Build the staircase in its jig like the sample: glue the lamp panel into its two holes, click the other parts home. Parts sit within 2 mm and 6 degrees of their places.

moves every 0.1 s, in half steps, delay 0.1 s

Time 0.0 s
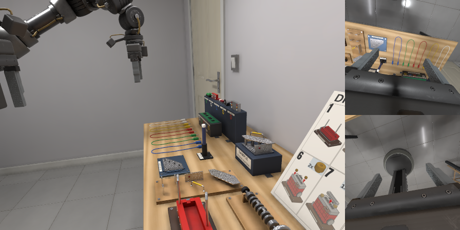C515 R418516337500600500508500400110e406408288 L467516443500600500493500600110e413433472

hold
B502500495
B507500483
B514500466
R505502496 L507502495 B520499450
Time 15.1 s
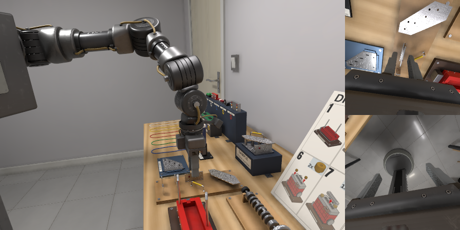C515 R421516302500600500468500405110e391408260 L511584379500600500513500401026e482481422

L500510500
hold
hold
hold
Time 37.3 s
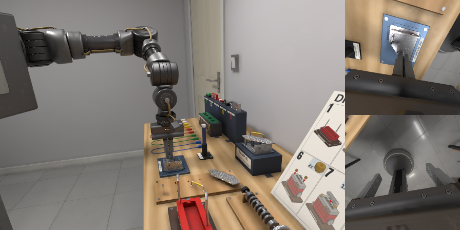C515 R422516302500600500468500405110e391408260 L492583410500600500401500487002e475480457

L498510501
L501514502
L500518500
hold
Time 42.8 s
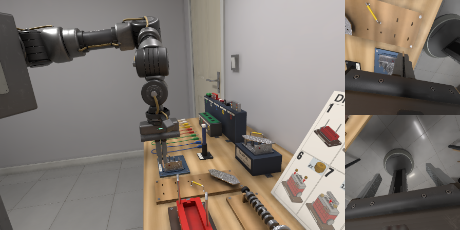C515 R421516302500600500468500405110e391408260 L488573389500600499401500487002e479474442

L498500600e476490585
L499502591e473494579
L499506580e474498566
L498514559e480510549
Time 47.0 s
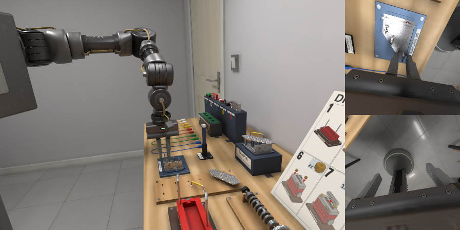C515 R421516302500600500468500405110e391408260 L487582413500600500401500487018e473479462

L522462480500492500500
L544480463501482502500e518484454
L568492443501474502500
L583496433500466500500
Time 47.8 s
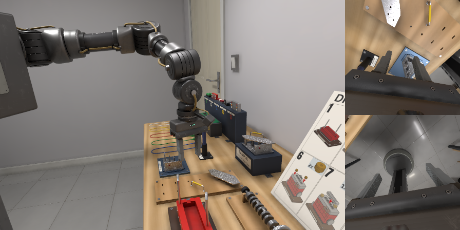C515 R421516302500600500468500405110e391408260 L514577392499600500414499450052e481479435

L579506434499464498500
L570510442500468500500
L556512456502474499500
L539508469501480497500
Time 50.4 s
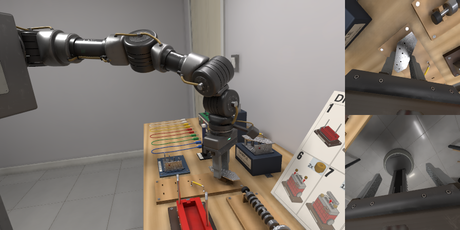C515 R422516302500600500468500405110e391408260 L530582379500600501431500427034e480489408

L440474545
L430476556
L423484561e494472614
L418494560
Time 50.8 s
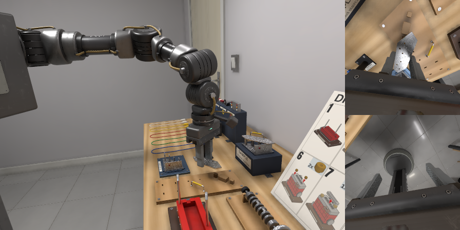C515 R422516302500600500468500405110e391408260 L516577390501600500431500427034e481482432

L418500560
L422502559
L429506554
L439510548
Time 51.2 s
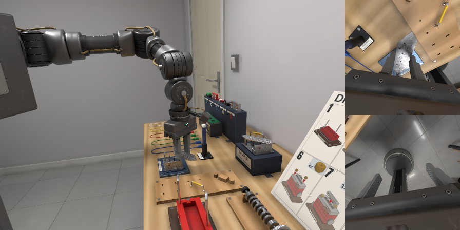C515 R421516302500600500468500405110e391408260 L500577401500600500431500427034e477481451

L454512535
L468510523
L483506511
L495502504
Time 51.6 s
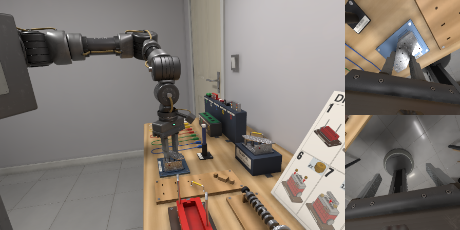C515 R421516302500600500468500405110e391408260 L493579407500600500431500427034e475483457

hold
hold
hold
L500502500
L499506498499500498500
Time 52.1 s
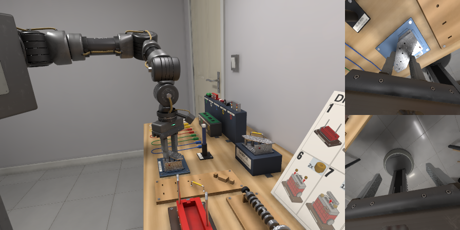C515 R421516302500600500468500405110e391408260 L493580407500600500431500427034e475483457

L499512498
L500514500
L500510500
hold
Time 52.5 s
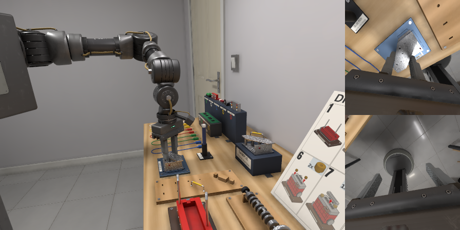C515 R421516302500600500468500405110e391408260 L493581407500600500431500427034e475484457

hold
hold
L500508500500500500510
L500508500500500500507
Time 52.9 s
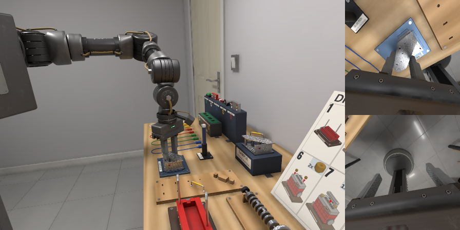C515 R421516302500600500468500405110e391408260 L493581407500600500431500427034e475484457

hold
hold
L500490500
L498472501
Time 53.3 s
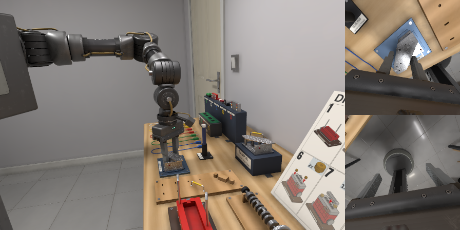C515 R422516302500600500468500405110e391408260 L493582407500600500431500427041e475484457

L498468501500500500468
L500482500
hold
hold
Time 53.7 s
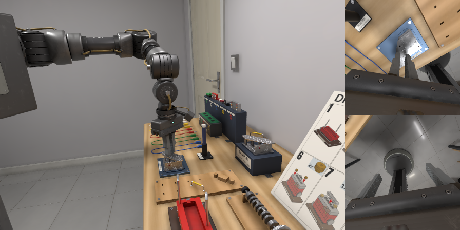C515 R421516302500600500468500405110e391408260 L493578407500600500431500427008e475482458

L502504499
L504510500
L504518500
L503524501
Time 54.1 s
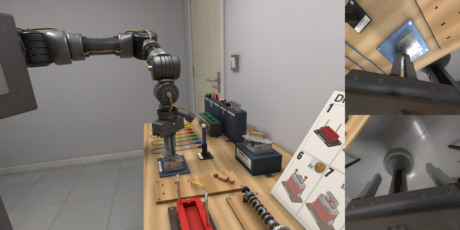C515 R421516302500600500468500405110e391408260 L494579407500600500431500427008e475483458

L501530502
L501536502
L501538502
L501538502
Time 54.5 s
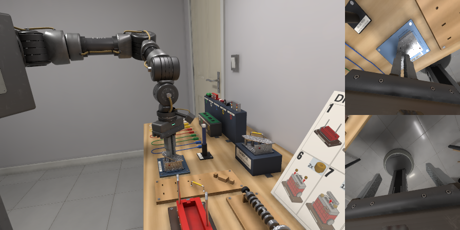C515 R420516302501600500468501405110e391408260 L494579407501600500431500427008e475483458

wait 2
L501510502501500502510e501496497
L503484497e503478497
L514476475
L523476450
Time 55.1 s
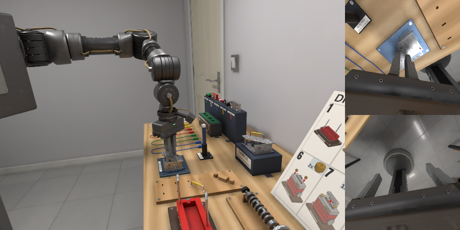C515 R422517302500600500468500405110e391408260 L495578406500600500431500428018e476481456

L532484423500498500500
L539492409
L545500403500496500500
L546504404
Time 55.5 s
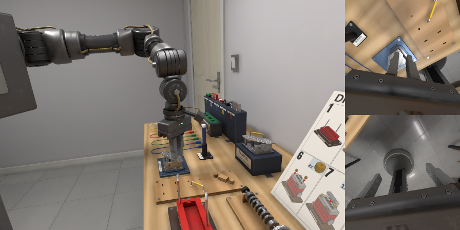C515 R421516302500600500468500405110e391408260 L501575390500600500432500427018e480481438

L543508412499496498500
L534512424
L526512440
L520512458
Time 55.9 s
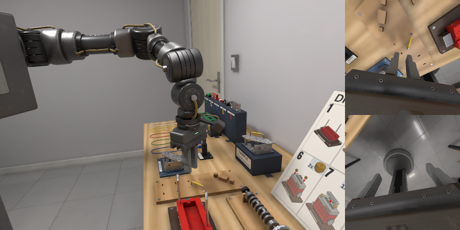C515 R421516302500600500468500405110e391408260 L510577373500600500434500425018e481483419

L512510480500498500500
L504504494
hold
hold
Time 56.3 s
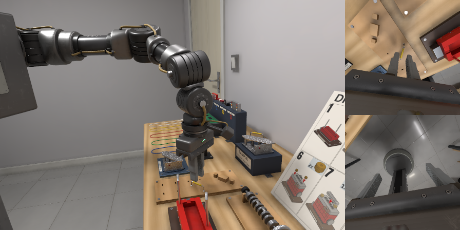C515 R422516302500600500468500405110e391408260 L512579369500600500434500425018e481485415

hold
L500518500
L500536500
L500536500
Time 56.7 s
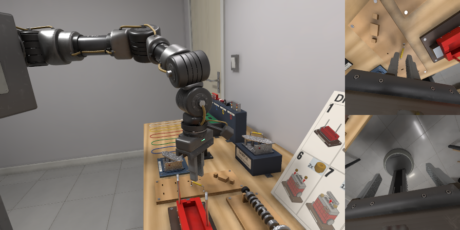C515 R421516302500600500468500405110e391408260 L512581369500600500434500425018e481487415

L500520500499500498482
L498508501
L498504501
hold
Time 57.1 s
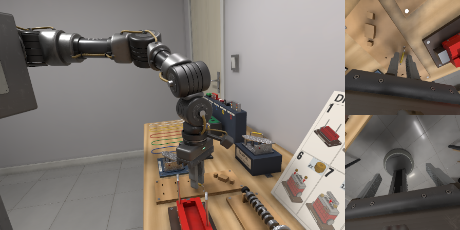C515 R421516302500600500468500405110e391408260 L512585369501600500434500425007e481489415

hold
hold
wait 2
L500488500
L499474503
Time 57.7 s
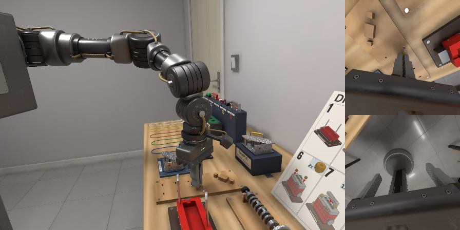C515 R421516302500600500468500405110e391408260 L512585369501600500434500425003e481488415

L494462517
L486458536
L476458554
L470462570501500502500
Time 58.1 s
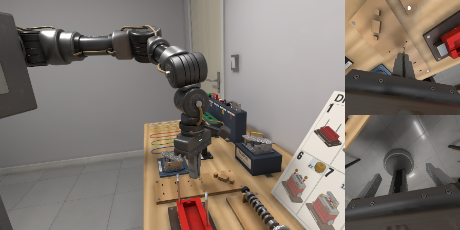C515 R421516302500600500468500405110e391408260 L510577374501600500434501425003e481483424

L466474582
L465486585e488480591
L462498584
L464502583
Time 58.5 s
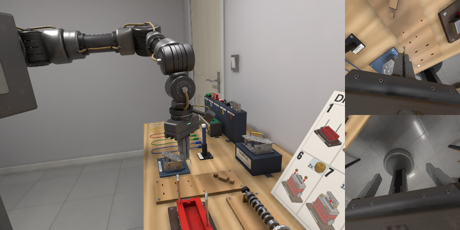C515 R421516302500600500468500405110e391408260 L503572390501600500434500425003e479479443

L466506576
L472508565
L479510549
L485508534
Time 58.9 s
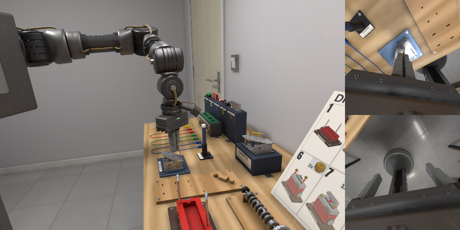C515 R421516302500600500468500405110e391408260 L496574405500600500434500425003e475479457

L491504516
L498502505
hold
hold
